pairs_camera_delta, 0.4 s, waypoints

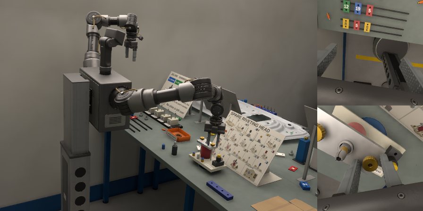R 300 211 2020, -7 95 32, 98 13 -16, 35. L -193 -328 2508, -7 95 32, 47 31 -82, 110. Base. Camera 961, 7 -95 -32

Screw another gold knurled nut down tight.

R: position x=+0 y=+0 z=-1 rotation rx=+1.5 ry=-17.3 rz=-5.8 grip=-21 | L: position x=+0 y=+0 z=+0 | base forward=+0 left=+0 turn_left=+0.0
